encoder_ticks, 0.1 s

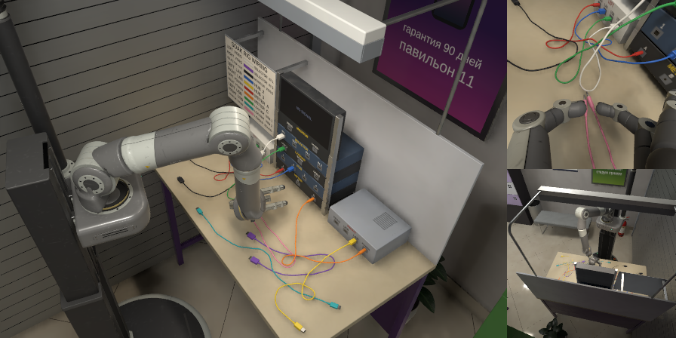R joints 24 64 15 116 -75 -39 89, 544 119 55, 27 67 -69, 96 -25 14, 14, tips 0 -20 158, 30 125 157, 0 17 160, -30 124 157. Torso joints 954. Camera 146 -994 1338, 25 68 -69, 94 -35 0
2318,2771,2214,3367,1189,1606,3066,14,0,-20,158,30,125,157,0,17,160,-30,124,157,954

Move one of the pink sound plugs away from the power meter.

2313,2802,2210,3349,1206,1610,3043,14,0,-20,158,30,124,157,0,17,160,-30,124,157,954
